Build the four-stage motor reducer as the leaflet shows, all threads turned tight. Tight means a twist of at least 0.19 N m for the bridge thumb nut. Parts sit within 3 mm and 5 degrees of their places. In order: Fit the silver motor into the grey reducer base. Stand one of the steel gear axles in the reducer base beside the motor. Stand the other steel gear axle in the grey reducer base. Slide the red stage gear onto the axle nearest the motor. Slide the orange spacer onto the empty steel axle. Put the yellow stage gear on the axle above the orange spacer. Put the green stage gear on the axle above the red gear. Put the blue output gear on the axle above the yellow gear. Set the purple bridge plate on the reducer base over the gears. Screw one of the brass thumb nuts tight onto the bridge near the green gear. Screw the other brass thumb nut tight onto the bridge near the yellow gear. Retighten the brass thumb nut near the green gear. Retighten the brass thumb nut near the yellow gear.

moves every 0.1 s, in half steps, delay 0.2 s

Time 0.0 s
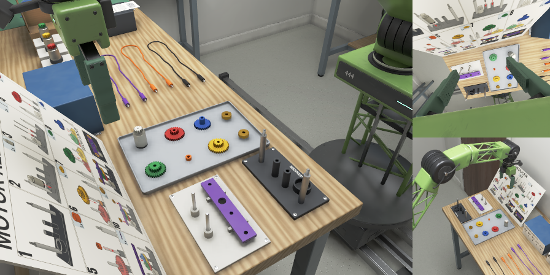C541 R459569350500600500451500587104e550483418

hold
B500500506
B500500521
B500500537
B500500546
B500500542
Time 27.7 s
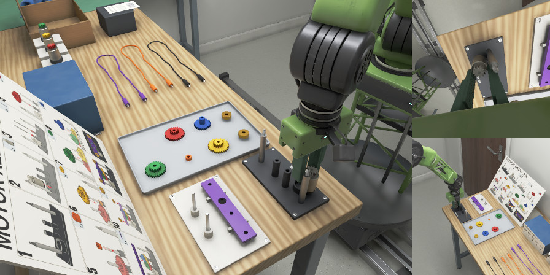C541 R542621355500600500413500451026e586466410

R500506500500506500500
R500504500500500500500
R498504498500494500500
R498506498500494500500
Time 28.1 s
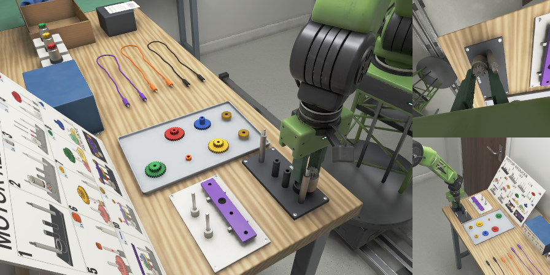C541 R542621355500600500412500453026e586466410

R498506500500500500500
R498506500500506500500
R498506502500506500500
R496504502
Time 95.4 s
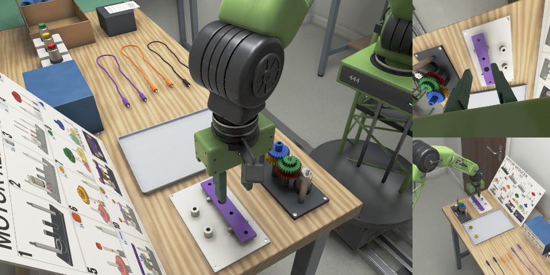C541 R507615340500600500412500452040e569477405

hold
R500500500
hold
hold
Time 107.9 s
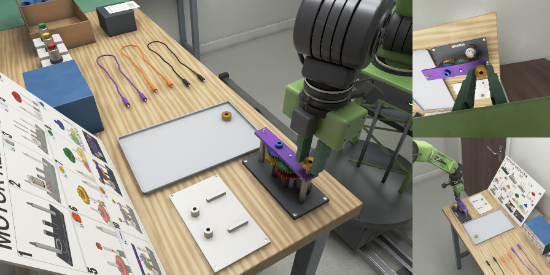C541 R539606347500600500555500416023e590462413

R500508500
R500508500
R500506500
R500504500
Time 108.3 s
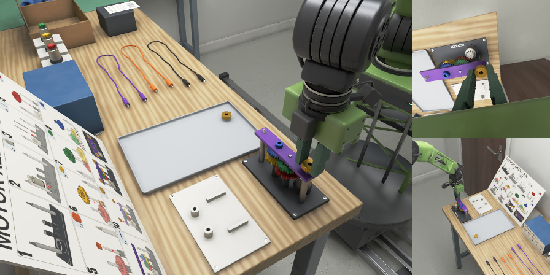C541 R539607347500600500555500416023e590463412

R500500500
hold
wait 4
R502500500500534500500
R502500500500570500500
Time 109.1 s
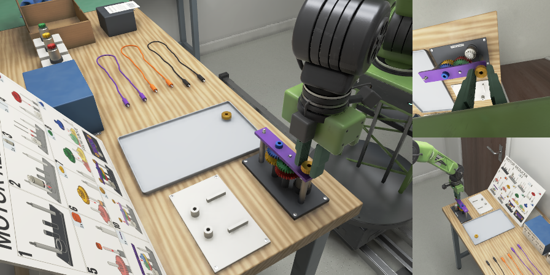C541 R539608347500600500555500416023e589463412

R502500500500582500500
R502500500500582500500
R502500500500582500500
R502500500500584500500
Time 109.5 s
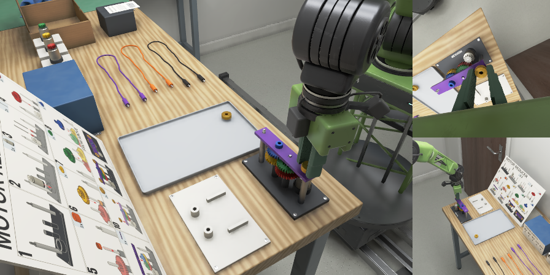C541 R539608347500600500517500401023e589463412

R502500500498584500500
R502500500498584500500
R502500498500582500500
R502500498500582500500
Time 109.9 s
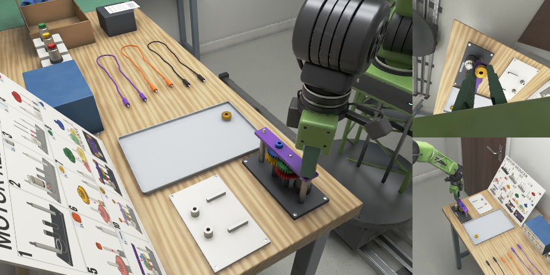C541 R539608347500600500456500410023e589463412

R502500498500584500500
R502500498498584498500
R500500498498582500500
R500500498500582500500
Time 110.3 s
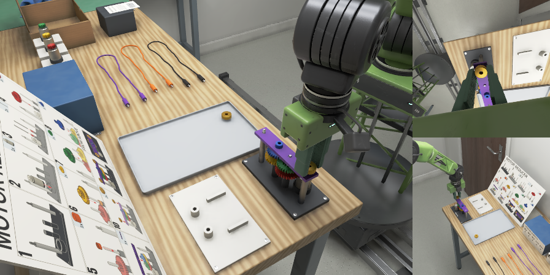C541 R539608347500600501412500453023e590463412

R500500498500584500500
R500500498498584500500
R500500498498582500500
R500500498500582500500
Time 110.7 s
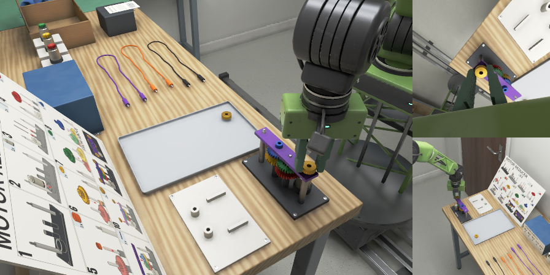C541 R540608347500600500401500513023e589463412

R500500498500584500500
R500500498498584500500
R498500498498584500500
R498500498500582500500
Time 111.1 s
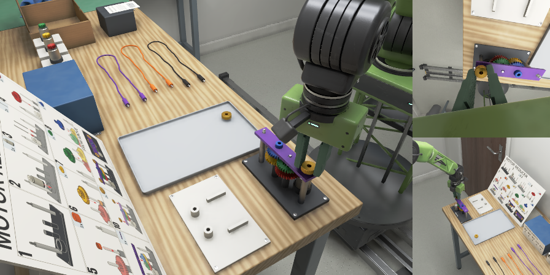C541 R540608347500600500422500562023e590463412

R498500498500582500500
R498500498500584500500
R498500500500584500500
R498500500500582502500
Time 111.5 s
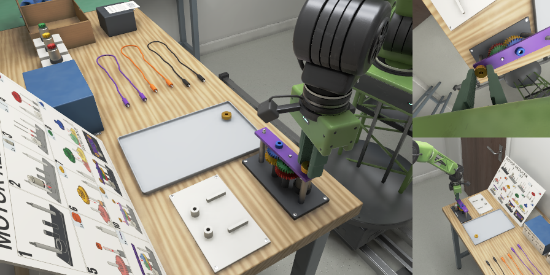C541 R540608347500600500473500596023e589463412

R498500500500582502500
R498500500500584500500
R498500500500584500500
R498500500500582500500
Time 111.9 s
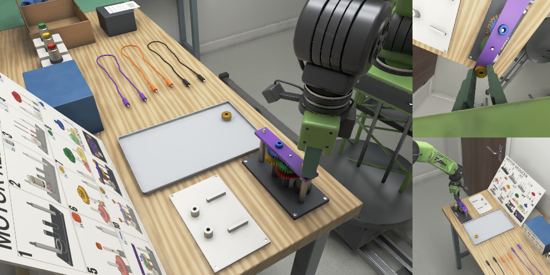C541 R540608347500600500542500591023e590463412

R498500500500582500500
R498500502500582502500
R498500502500582502500
R500500502500582500500
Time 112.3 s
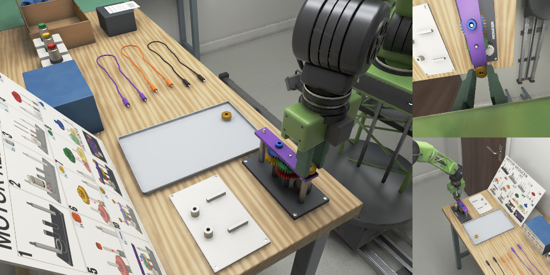C541 R540608347500600500587500549023e589463412

R500500502500582500500
R500500502500582500510
R500502502500562500509
R500500502500528500500
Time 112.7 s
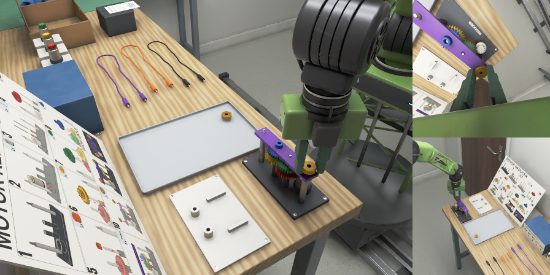C541 R540608347500600500599500489023e589463412

R500500500
hold
R500500500500478500500
R500500500500444500500
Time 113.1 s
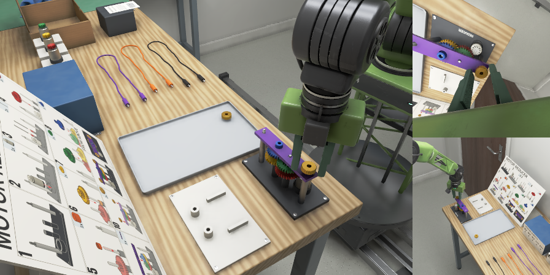C541 R540608347500600500592500462033e589463412

R500500500500424500500
R500500500500420500500
R500500500500420500500
R500500500500420500500
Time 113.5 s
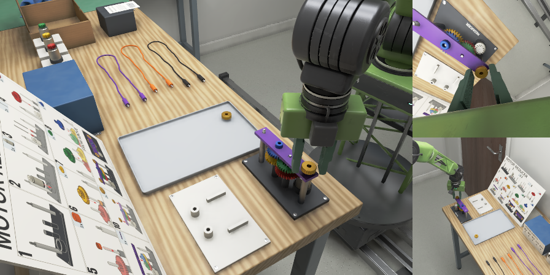C541 R540608347500600500599500488033e589463412

R500500500500420500500
R500500500500418500500
R500500500500418500500
R500500500500420500500
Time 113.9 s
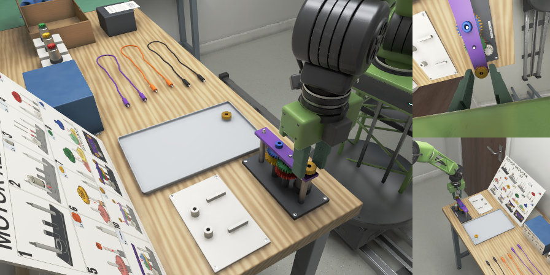C541 R540608347500600500584500554033e589463412

R500500500500420500500
R500500500500420500500
R500500500500420500500
R500500500500418500500
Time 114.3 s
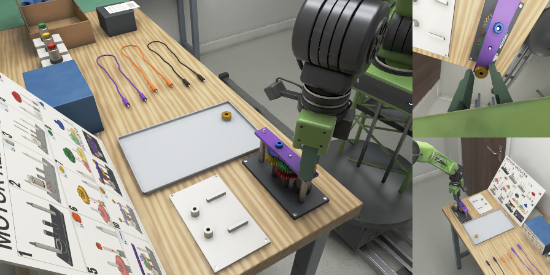C541 R540608347500600500538500593033e589463412

R500500500500418500500
R500500500500420500500
R500500500500420500500
R500500500500420500500
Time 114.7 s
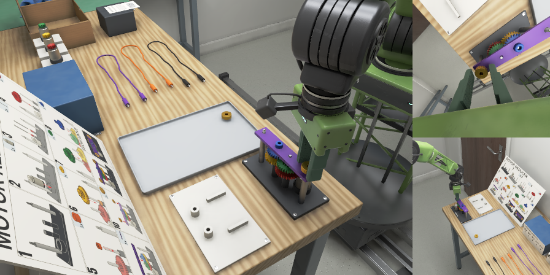C541 R540608347500600500485500599033e589463412

R500500500500418500500
R500500500500418500500
R500500500500420500500
R500500500500420500500
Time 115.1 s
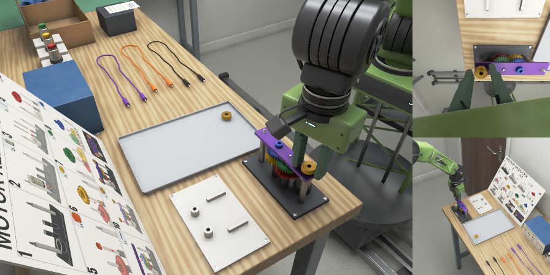C541 R540608347500600500425500566033e589463412

R500500500500420500500
R500500500500420500500
R500500500500418500500
R500500500500418500500
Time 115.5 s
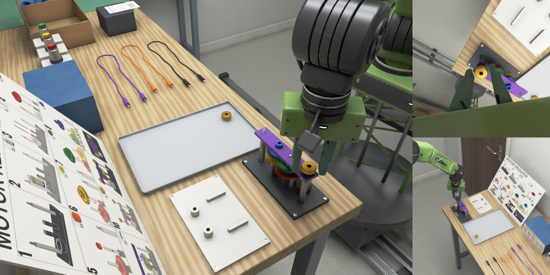C541 R540608347500600500401500512033e589463412

R500500500500420500500
R500500500500420500500
R500500500500420500500
R500500500500420500500
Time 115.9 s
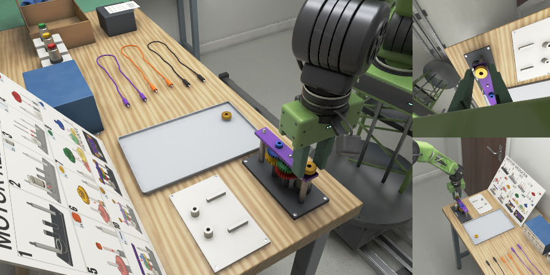C541 R540608347500600500412500452033e589463412

R500500500500418500500
R500500500500418500500
R500500500498420500500
R500500500498420500500
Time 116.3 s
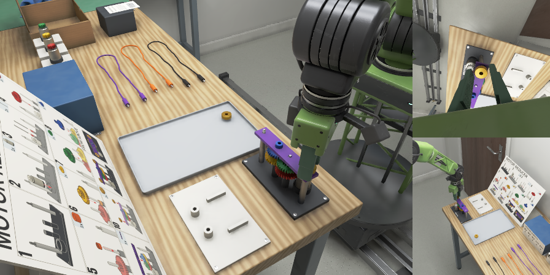C541 R540608347500600500449500414033e589463412

R500500500500420500500
R500500500500420500500
R500500500500418500500
R500500500500426500500
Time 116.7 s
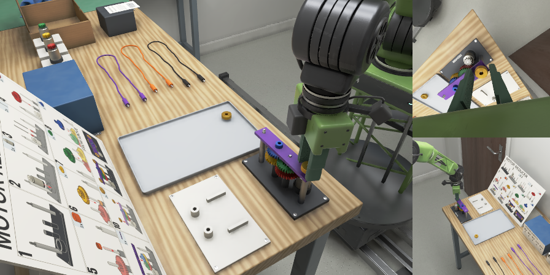C541 R540608347500600500516500401033e589463412

R500500500500456500500
R500500500
hold
hold
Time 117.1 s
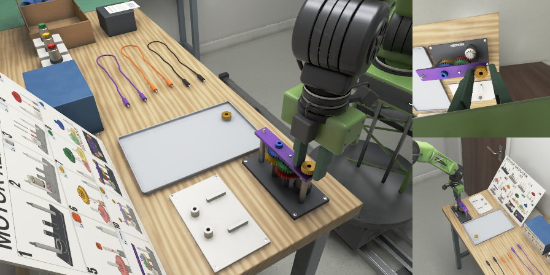C541 R540608347500600500561500421033e589463412

R500500500500500500468
hold
hold
hold
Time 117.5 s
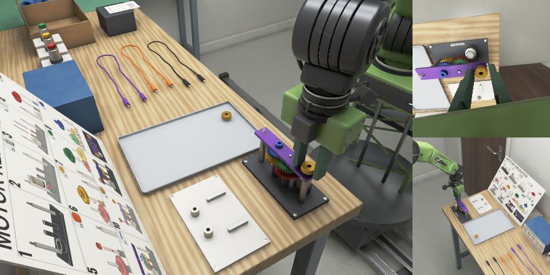C541 R540608347500600500562500421028e589463412

R500500500500508500500
R500500500500538500500
R500500500500568500500
R500500500500580500500
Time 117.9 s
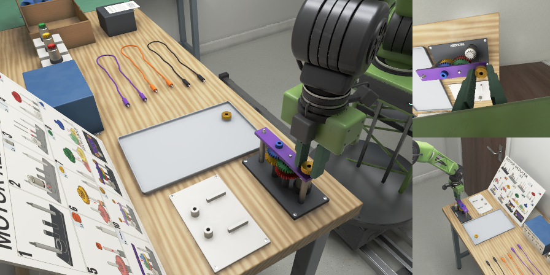C541 R540608347500600500556500417024e589463412

R500500500500580500500
R500500500500580500500
R500500500500582500500
R500500500500582500500
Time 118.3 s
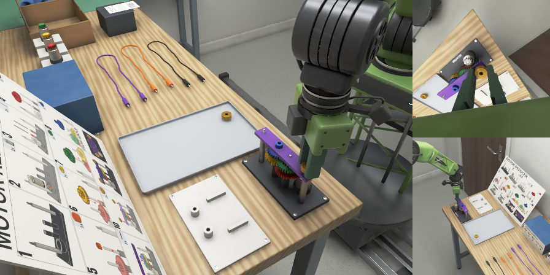C541 R540608347500600500501500400024e589463412

R500500500500580500500
R500500500500580500500
R500500500500582500500
R500500500500582500500
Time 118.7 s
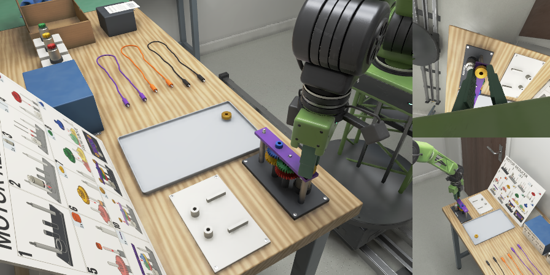C541 R540608347500600500443500418024e589463412

R500500500500580500500
R500500500500580500500
R500500500500582500500
R500500500500582500500
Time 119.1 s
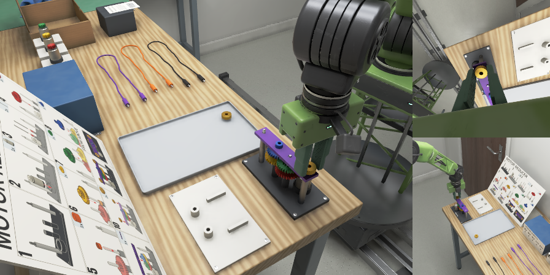C541 R540608347500600500409500459024e589463412

R500500498500580500500
R500500498500580500500
R500500500500582500500
R500500500500582500500
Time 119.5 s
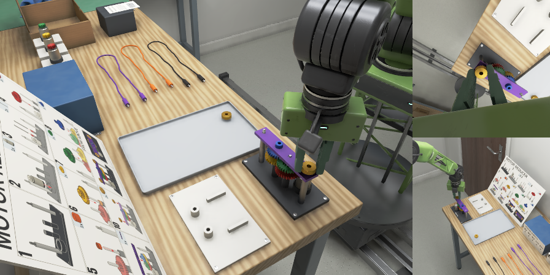C541 R540609347500600500404500526024e589463412

R500500500498582500500
R500500498498580500500
R500500500500580500500
R500500500500582500500
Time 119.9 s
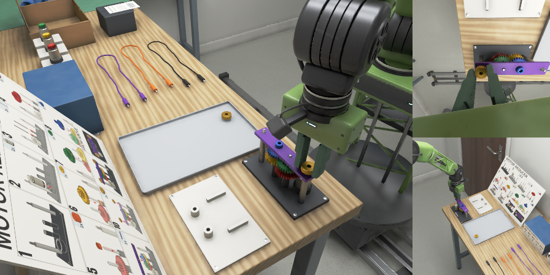C541 R540609347499600500437500578024e589463412

R500500500500582500500
R500500500500580500500
R500500500498580500500
R500500500498582500500
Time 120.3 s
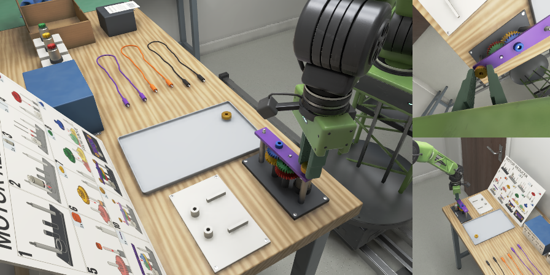C541 R540609347500600500493500600024e589463412

R500500500500582500500
R500500500500580500500
R500500500500580500500
R500500500500582500500
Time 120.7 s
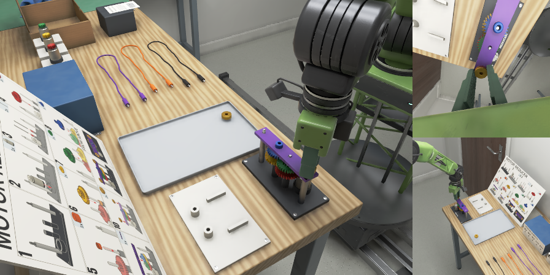C541 R540609347500600500552500585024e589463412

R500500500498582500500
R500500500498580500500
R500500500500580500500
R500500500500582500500
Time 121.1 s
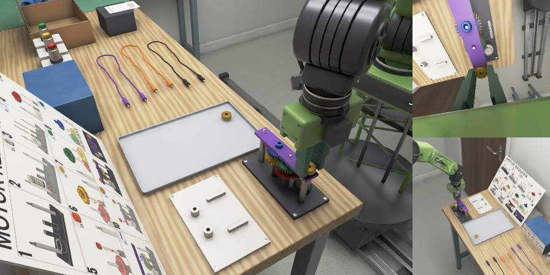C541 R540609347500600500592500540024e589463412

R500500500500582500500
R500500500500580500510
R500500500500560500508
R500500500500528500500
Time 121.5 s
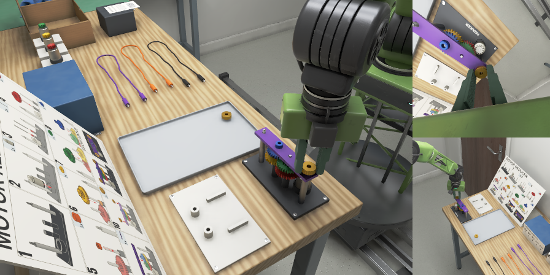C541 R540609347500600500599500487024e589463412

hold
hold
R500500500500478500500
R500500500500444500500
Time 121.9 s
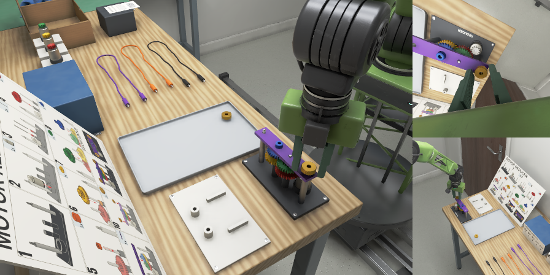C541 R540609347500600500592500460032e589463412

R500500500500424500500
R500500500500420500500
R500500500500420500500
R500500500500420500500
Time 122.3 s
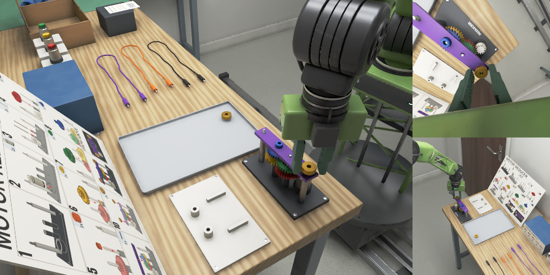C541 R540609347500600500600500502032e589463412

R500500500500418500500
R500500500500418500500
R500500500500420500500
R500500500500420500500
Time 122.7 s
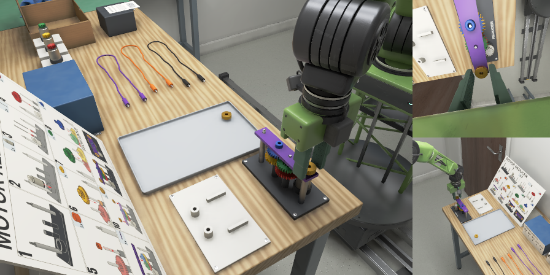C541 R540609347500600500580500559032e589463412

R500500500500420500500
R500500500500420500500
R500500500500418500500
R500500500500418500500
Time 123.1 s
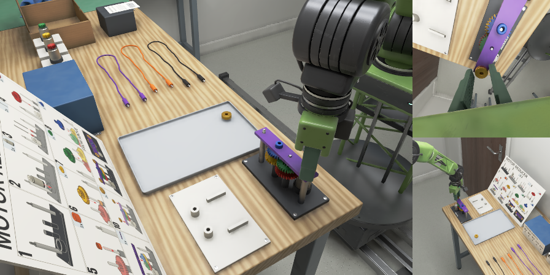C541 R540609347500600500539500592032e589463412

R500500500500420500500
R500500500500420500500
R500500500500420500500
R500500500500420500500
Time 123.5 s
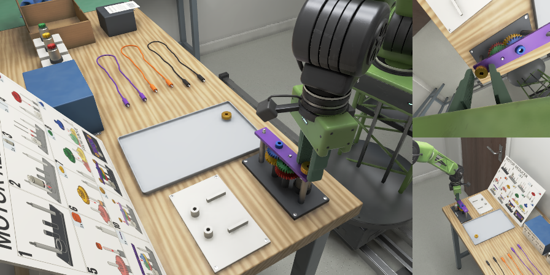C541 R540609347500600500471500596032e589463412

R500500500500418500500
R500500500500418502500
R500500500500420502500
R500500500500420500500
